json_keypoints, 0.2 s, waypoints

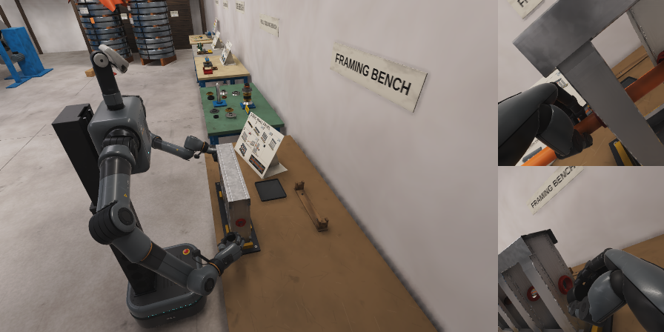R 398 -397 160, 19 93 -32, 97 -12 22, 24, tips 17 25 123, 25 66 125, 6 66 124, -14 43 56. L 483 150 158, 37 -4 -93, -92 8 -37, 18, tips 16 -28 123, 25 -62 125, 6 -63 124, -14 -62 121. Base. Camera 309 -1075 984, 21 79 -57, 96 -27 -3
{"right": {"points": [374.6, -508.2, 198.1, 376.1, -394.0, 155.3, 419.0, -399.5, 165.0], "thumb": [17.0, 24.8, 123.4], "index": [25.2, 65.5, 124.8], "middle": [5.6, 65.7, 123.9], "ring": [-13.6, 43.1, 55.6]}, "left": {"points": [438.8, 155.9, 269.1, 465.8, 151.9, 150.8, 500.9, 149.0, 165.0], "thumb": [16.5, -28.1, 123.3], "index": [24.9, -62.3, 124.7], "middle": [5.6, -62.6, 124.3], "ring": [-14.0, -62.3, 120.6]}, "base": [0.0, 0.0, 0.000]}

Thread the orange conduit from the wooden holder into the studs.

{"right": {"points": [420.2, -531.6, 213.5, 417.8, -418.6, 170.5, 446.5, -419.8, 175.6], "thumb": [20.8, 55.1, 112.4], "index": [24.2, 47.8, 118.7], "middle": [5.6, 51.4, 117.9], "ring": [-13.6, 43.1, 55.5]}, "left": {"points": [438.8, 155.9, 269.4, 472.7, 151.3, 153.8, 494.1, 149.5, 162.4], "thumb": [21.6, -67.9, 103.8], "index": [22.9, -37.1, 113.5], "middle": [5.6, -49.6, 118.4], "ring": [-13.5, -56.0, 118.6]}}
